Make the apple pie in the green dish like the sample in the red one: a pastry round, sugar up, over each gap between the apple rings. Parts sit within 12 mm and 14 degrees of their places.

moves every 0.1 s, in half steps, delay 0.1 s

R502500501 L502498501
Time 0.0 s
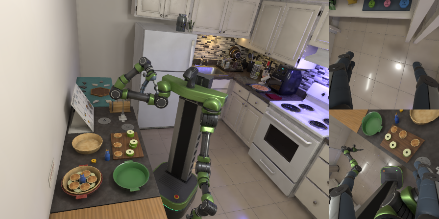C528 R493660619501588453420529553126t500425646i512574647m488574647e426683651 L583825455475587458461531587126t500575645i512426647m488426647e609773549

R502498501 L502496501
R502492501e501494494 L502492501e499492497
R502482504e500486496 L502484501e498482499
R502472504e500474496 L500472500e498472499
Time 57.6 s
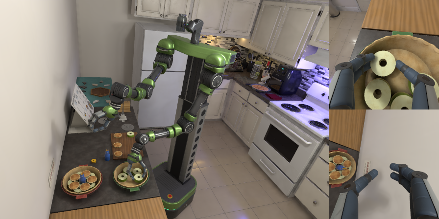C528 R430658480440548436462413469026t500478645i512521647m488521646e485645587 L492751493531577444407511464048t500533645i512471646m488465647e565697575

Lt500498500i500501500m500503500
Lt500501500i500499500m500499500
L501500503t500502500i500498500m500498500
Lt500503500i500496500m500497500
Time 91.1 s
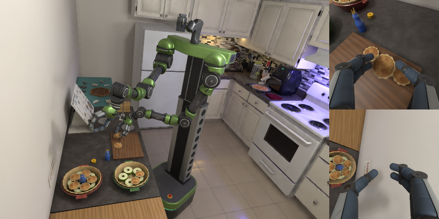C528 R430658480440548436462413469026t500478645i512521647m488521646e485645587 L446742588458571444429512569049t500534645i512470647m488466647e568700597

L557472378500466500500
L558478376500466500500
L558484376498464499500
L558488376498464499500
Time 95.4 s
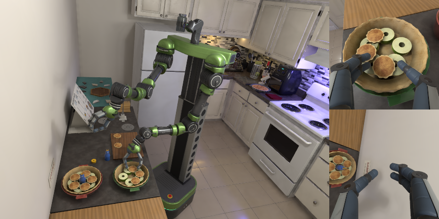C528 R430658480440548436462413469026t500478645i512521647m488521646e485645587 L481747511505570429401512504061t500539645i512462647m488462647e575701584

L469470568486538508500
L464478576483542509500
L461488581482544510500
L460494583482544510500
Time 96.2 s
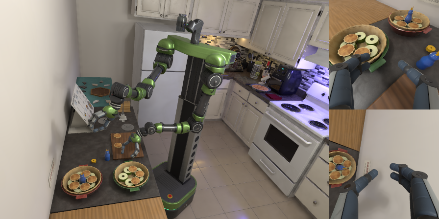C528 R430658480440548436462413469026t500478645i512521647m488521646e485645587 L467741536463555425412506548062t500540645i512461647m488461647e587704591

L459508580483546509500
L459508580483546509500
L459510580484544511500
L461510581484544511500
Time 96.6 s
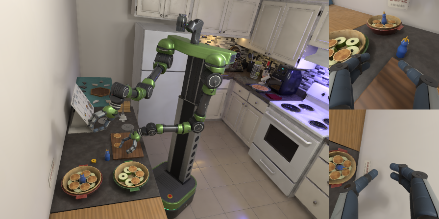C528 R430658480440548436462413469026t500478645i512521647m488521646e485645587 L460742549442546432427508568062t500540645i512461647m488461647e589704592

L459510580484544511500
L460512579482546510500
L458516578482546510500
L459516576484546511500
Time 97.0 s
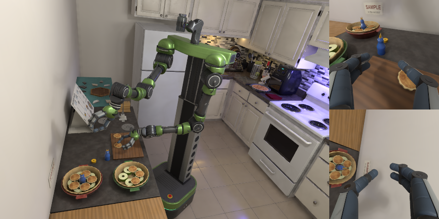C528 R430658480440548436462413469026t500478645i512521647m488521646e485645587 L453744562424536445446512583062t500540645i512461647m488461647e588704592

L464512565487538511500
L474510552489530507500
L485506533492518505500
L492502516496510502500
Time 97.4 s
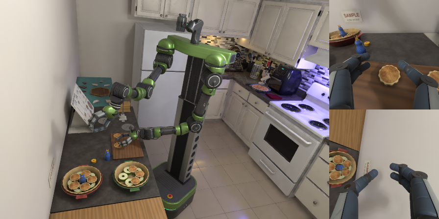C528 R430658480440548436462413469026t500478645i512521647m488521646e485645587 L447747572414529459462515591062t500540645i512461647m488461647e584703591

hold
hold
hold
hold
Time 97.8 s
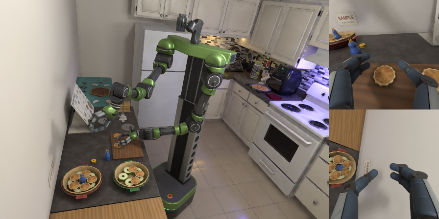C528 R430658480440548436462413469026t500478645i512521647m488521646e485645587 L446747574412527462465517592062t500540645i512461647m488461647e583703591

L502518501
L502538501t500496500i500504500m500504500
L502548501t500493500i500507500m500506500
L502544501t500497500i500502500m500502500
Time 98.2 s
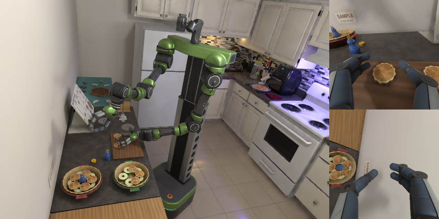C528 R430658480440548436462413469026t500478645i512521647m488521646e485645587 L446751574412527462465517592059t500539645i512462647m488462647e583703591

L502530501t500498500i500503500m500503500
Lt500495500i500505500m500505500
Lt500500501m500501500
Li500505500
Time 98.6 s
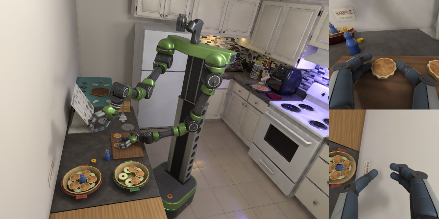C528 R430658480440548436462413469026t500478645i512521647m488521646e485645587 L446755574411527462465516592051t500535645i512468647m488465647e580703591

Lt500498500i500501500m500503500
hold
Lt500496499i500500499m500505499
L502504501
Li500501500
Lm500504500
Lt500498500
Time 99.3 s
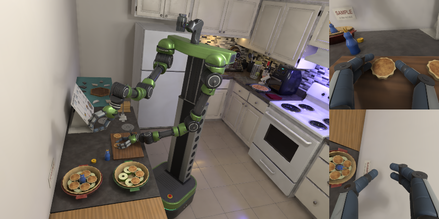C528 R430658480440548436462413469026t500478645i512521647m488521646e485644587 L446755574411527462465516592049t500533645i512470646m488465647e580703591

L502498501
L502488501
L506480490
L511472469499502497500
L520468442500506496500
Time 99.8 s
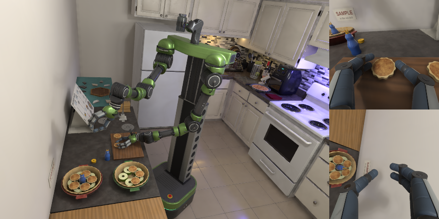C528 R430658480440548436462413469026t500478645i512521647m488521646e485645587 L447753572412528462466517592048t500533645i512470647m488466647e582703591

L530460415500508496500
L537458394502510497500
L542460383502510497500
L542462378500510496500
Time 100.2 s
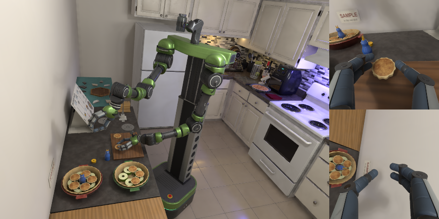C528 R430658480440548436462413469026t500478645i512521647m488521646e485645587 L451747559411530467470516594048t500533645i512470647m488466647e584703589

L540464377500508496500
L540466377501508494500
L542470376501508494500
L542476376501510494500
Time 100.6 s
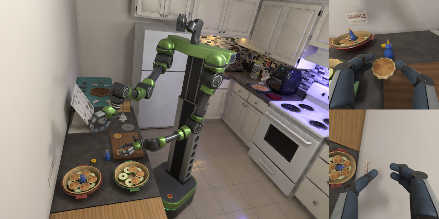C528 R430658480440548436462413469026t500478645i512521647m488521646e485645587 L458742538410533472476516596048t500533645i512470647m488466647e583703585

L543484374500510496500
L542494376500510496500
L542508378500510496500
L537522394501508494500
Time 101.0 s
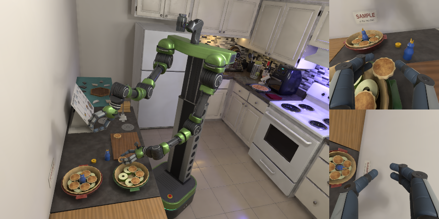C528 R430658480440548436462413469026t500478645i512521647m488521646e485645587 L464740517409535478483517597048t500533645i512470647m488466647e578701575

L528532419502506497500
L518530450502504497500
L510518476
hold
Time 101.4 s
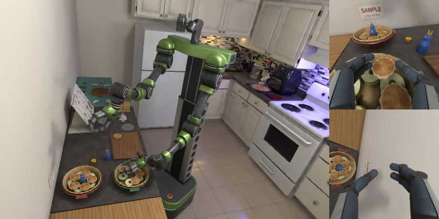C528 R430658480440548436462413469026t500478645i512521647m488521646e485645587 L469745503409537482487516598048t500533645i512470647m488466647e572696562

hold
Lt500497500i500501500m500504500
hold
L499500502m500504499
L499510502
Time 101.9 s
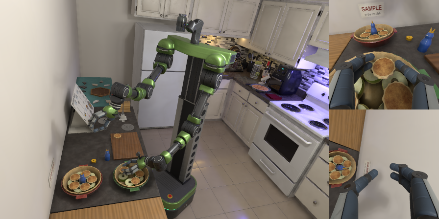C528 R430658480440548436462413469026t500478645i512521647m488521646e485645587 L469746503409538482487516598047t500533646i512471647m488466647e572696562

L500520500
L502524501
L502522501m500503500
L502514504t500499500m500501500
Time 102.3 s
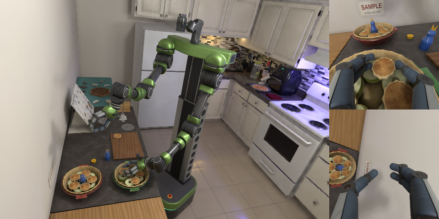C528 R430658480440548436462413469026t500478645i512521647m488521646e485645587 L469748503409538482487516598047t500533646i512471647m488466647e571695561

Lt500501500i500499500m500499500
Lt500503500i500497500m500498500
Lt500504500i500496500m500496500
Lt500505500i500495500m500495500
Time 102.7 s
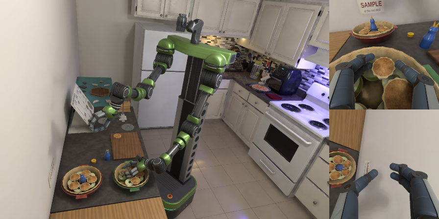C528 R430658480440548436462413469026t500478645i512521647m488521646e485645587 L469750503409538482487516598049t500534646i512470647m488465647e571695560

Li500493500m500497500
Lm500499500
Lm500501500
hold
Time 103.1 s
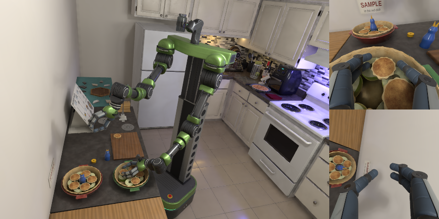C528 R430658480440548436462413469026t500478645i512521647m488521646e485645587 L469750503409538482487516598058t500538646i512464647m488461647e571695560

hold
L500476504t500502500i500498500m500499500
L498452508
L495424520499500502500t500502500
L489404538
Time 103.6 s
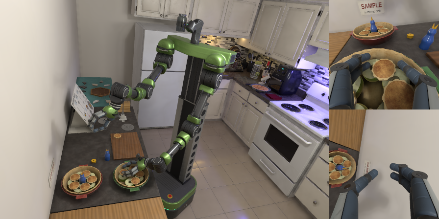C528 R430658480440548436462413469026t500478645i512521647m488521646e485645587 L469746503409538482487516598061t500540646i512461646m488461647e573696563

L483396560498500503500
L477400582
L470418601500500504500
L465440617500500504500
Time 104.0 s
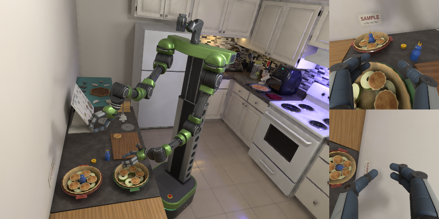C528 R430658480440548436462413469026t500478645i512521647m488521646e485645587 L467732511409537481486516598062t500540646i512461646m488461647e576699570

L463462625499500506500
L462482631
L462498634
L462510634500500504500
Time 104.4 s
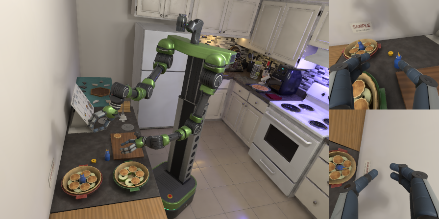C528 R430658480440548436462413469026t500478645i512521647m488521646e485645587 L460724533408535481486516598062t500540646i512461646m488461647e582702582

L463520632500500504500
L463528629499500506500
L463536629
L464540627
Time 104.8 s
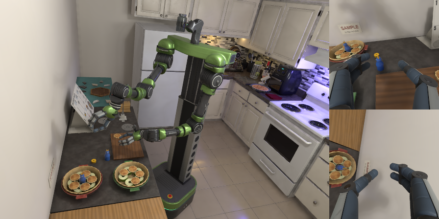C528 R430658480440548436462413469026t500478645i512521647m488521646e485645587 L454727552408533480485516597062t500540646i512461646m488461647e585703587

L464544627500500504500
L465546626
L466550624500500504500
L466550624498502503500
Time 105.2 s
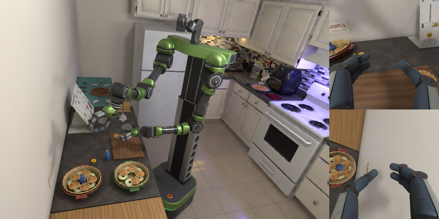C528 R430658480440548436462413469026t500478645i512521647m488521646e485645587 L447735575407530480484516597062t500540646i512461646m488461647e585703591

L465552621498502503500
L467552618
L473544600501500503500
L478534580
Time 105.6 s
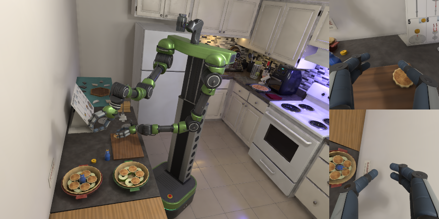C528 R430658480440548436462413469026t500478645i512521647m488521646e485645587 L442743593406529480484517597062t500540646i512461646m488461647e581703592

L487520548
L495508525
hold
hold
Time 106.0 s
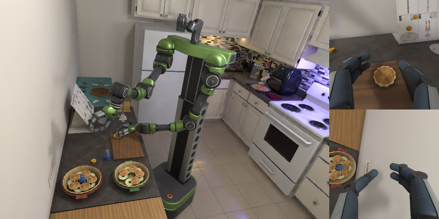C528 R430658480440548436462413469026t500478645i512521647m488521646e485645587 L439747603406528479484516597062t500540646i512461646m488461647e576702594

hold
L503518499
L504538498t500496500i500504500m500504500
L504548498t500493500i500506500m500506500
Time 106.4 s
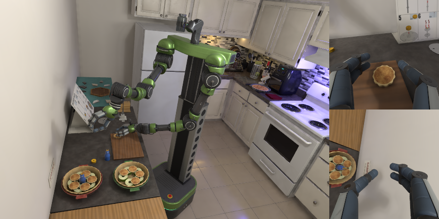C528 R430658480440548436462413469026t500478645i512521647m488521646e485645587 L439749603406528480484516597062t500540646i512461646m488461647e576702594

L503544499t500497500i500502500m500502500
L502530501t500497500i500503500m500503500
Lt500495500i500505500m500505500
Lt500499500m500501500
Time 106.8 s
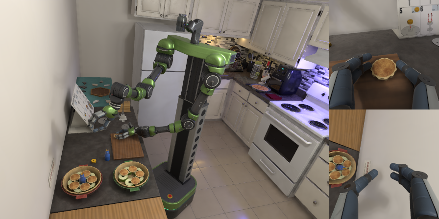C528 R430658480440548436462413469026t500478645i512521647m488521646e485645587 L439755603406527480484516597053t500535646i512466647m488465647e573701594

L502506501498500499500i500505500
Lt500497499i500501500m500503499
L503504499m500504499
hold
Lt500497500
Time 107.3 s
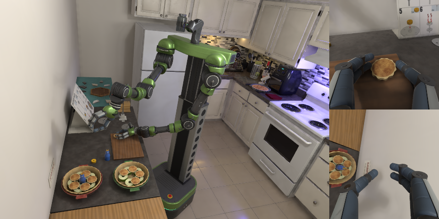C528 R430658480440548436462413469026t500478645i512521647m488521646e485644587 L439755603406527480484516597050t500535645i512469647m488465647e573701594

hold
L504498500
L503490499
L506478485499496497500
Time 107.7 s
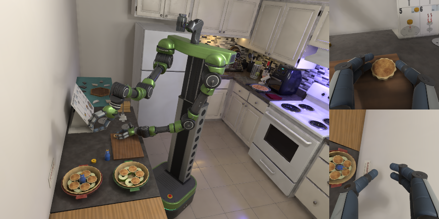C528 R430658480440548436462413469026t500478645i512521647m488521646e485644587 L439755603406527480484516597050t500534645i512469647m488465647e573701594

L513466463501492498500
L522460432503486495500
L532460403504480493500
L537462380505476491500
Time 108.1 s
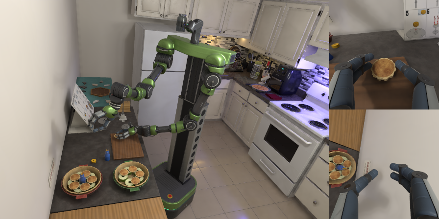C528 R430658480440548436462413469026t500478645i512521647m488521646e485645587 L442749593408530474478515596049t500534645i512469647m488465647e579703593

L540466370505474491500
L540470366505474491500
L538474366505474491500
L539478367505474491500
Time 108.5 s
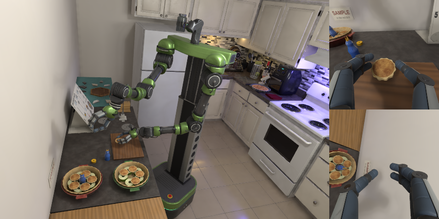C528 R430658480440548436462413469026t500478645i512521647m488521646e485645587 L448745573414535464467514593049t500533645i512469647m488465647e584703591

L539478365505472491500
L540482366505472491500
L540484366505472491500
L540486366505474491500
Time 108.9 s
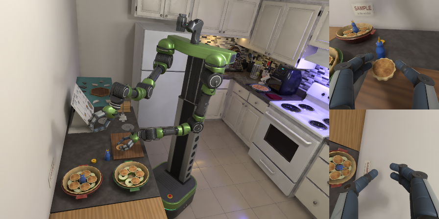C528 R430658480440548436462413469026t500478645i512521647m488521646e485645587 L455742548423542452452513587049t500533645i512469647m488465646e587704589

L540488363505474491500
L540490363505474491500
L540490363505474491500
L540494366506472490500
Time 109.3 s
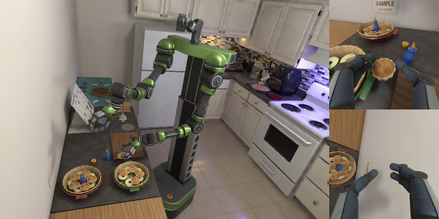C528 R430658480440548436462413469026t500478645i512521647m488521646e485645587 L461740524433547443441512580049t500533645i512469647m488465646e584703586

L540496366506472490500
L539502365506472490500
L539506365505474491500
L535512379505476491500
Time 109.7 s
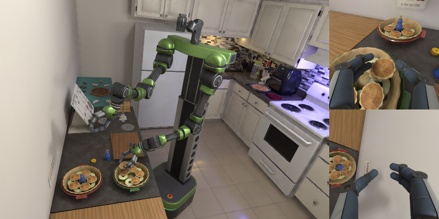C528 R430658480440548436462413469026t500478645i512521647m488521646e485645587 L468741501445553435430513570049t500533645i512469647m488465646e579701579

L529516401504480493500
L521514433503486495500
L513508463t500497500i500501500m500504500
hold
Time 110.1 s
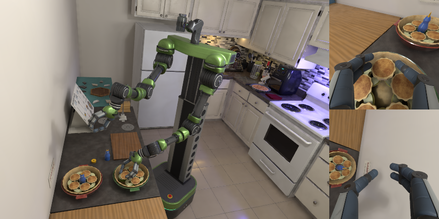C528 R430658480440548436462413469026t500478645i512521647m488521646e485645587 L472744487452556432425514564049t500533645i512469647m488466646e575700573

hold
Li500501500
hold
L500502504
L497514501
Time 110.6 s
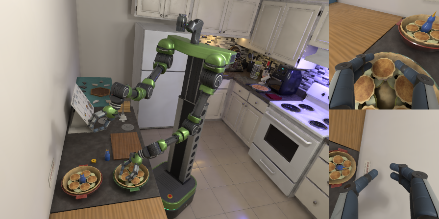C528 R430658480440548436462413469026t500478645i512521647m488521646e485645587 L472744487453556432424514564048t500533646i512470647m488466647e575699573

L494526499
L496532500
L501530503i500501500
L503520507t500499500i500501500m500501500
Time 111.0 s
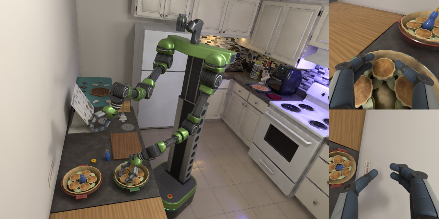C528 R430658480440548436462413469026t500478645i512521647m488521646e485645587 L472749486453556432424514564047t500532646i512470647m488466647e573699572

Lt500501500i500499500m500499500
Lt500503500i500497500m500498500
Lt500504500i500495500m500496500
Lt500505500i500493500m500495500
